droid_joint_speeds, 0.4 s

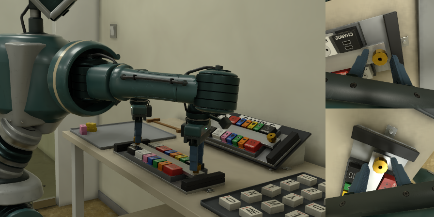R joints 93 76 -103 126 -95 81 116, 350 -308 61, 1 0 -100, -91 -42 -1, 44. L joints 88 18 -95 101 -93 85 -134, 405 13 60, -1 1 -100, 60 80 0, 44. Torso joints 318. Base. Camera -486 -1017 435, 69 70 -19, 72 -70 3

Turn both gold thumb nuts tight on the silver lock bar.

[0.26, 0.02, 0.27, 0.01, 0.36, 0.38, -0.02, 0.60, 0.24, 0.00, 0.19, 0.00, 0.27, 0.21, -0.01, 0.60, 0.012, 0.000, 0.000, 0.000]
